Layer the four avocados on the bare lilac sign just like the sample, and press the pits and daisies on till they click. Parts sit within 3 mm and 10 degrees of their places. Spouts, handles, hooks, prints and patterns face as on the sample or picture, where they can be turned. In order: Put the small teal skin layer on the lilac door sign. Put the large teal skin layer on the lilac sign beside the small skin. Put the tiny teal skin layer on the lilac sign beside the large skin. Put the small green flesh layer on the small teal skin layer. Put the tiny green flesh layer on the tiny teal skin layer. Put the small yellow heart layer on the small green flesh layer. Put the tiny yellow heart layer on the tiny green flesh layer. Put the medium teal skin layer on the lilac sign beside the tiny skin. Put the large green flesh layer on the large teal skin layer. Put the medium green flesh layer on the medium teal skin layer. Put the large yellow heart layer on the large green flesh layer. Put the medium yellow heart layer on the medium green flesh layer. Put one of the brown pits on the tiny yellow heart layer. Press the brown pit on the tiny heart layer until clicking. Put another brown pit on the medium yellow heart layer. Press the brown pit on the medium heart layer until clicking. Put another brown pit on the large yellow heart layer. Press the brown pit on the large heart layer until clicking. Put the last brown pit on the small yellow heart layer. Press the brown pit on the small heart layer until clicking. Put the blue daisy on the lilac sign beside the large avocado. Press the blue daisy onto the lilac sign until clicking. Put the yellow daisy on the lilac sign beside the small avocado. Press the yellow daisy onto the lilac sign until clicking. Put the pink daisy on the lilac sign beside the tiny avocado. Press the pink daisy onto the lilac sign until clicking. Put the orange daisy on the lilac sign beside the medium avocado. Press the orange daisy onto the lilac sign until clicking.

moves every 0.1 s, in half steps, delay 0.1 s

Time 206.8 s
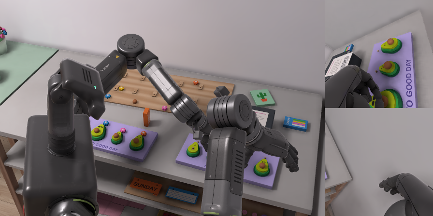C539 R549679410500600500598500521096t515488623i521606624m504606625r487607622l472604602e508672340 L533749490500600500401500484000t517460607i519448608m507457574r490460566l479461559e463683549

L498522501t502492494i502510494m500500497r500500497l500500498
L496524501t503484490i503515490l500500497
L496524501t503481488i504518488m500500497r500500497
L494524502m500500497r500500497l501499498
Lm500500497r500500497l501499498
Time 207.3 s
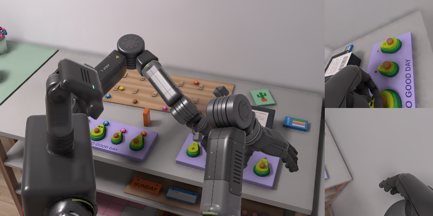C539 R549679410500600500598500521096t515488623i521606624m504606625r487607622l472604602e508672340 L533750490501600500401501484000t517460604i520449606m507457571r490460563l479461556e463683549

Lm500500497r500500497l501499498
Lm500500497r500500497l500500498
L494520502i503517489
L493506504t502488494i502510494m500500501r499500500l500501500
L488490510t500502501i499495500m500501503r500500502l501501503
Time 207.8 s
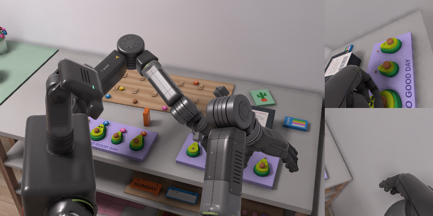C539 R549679410500600500598500521096t515488623i521606624m504606625r487607622l472604602e508672340 L533750490501600500401501484000t517460605i520449606m507456566r491460559l479460553e463683549

L471468529501506502500t500510500i498484502m499500506r500499505l500501505
L453450548500512500500t500505502i499494502m500500503l500501505
L436458568500516500500t500507502i499493502m500500502r500499503
L427478579500518500500t500509502i499493500m500500502r500500502l500500502e382514554
L422494586500520500500r500500502e372530548
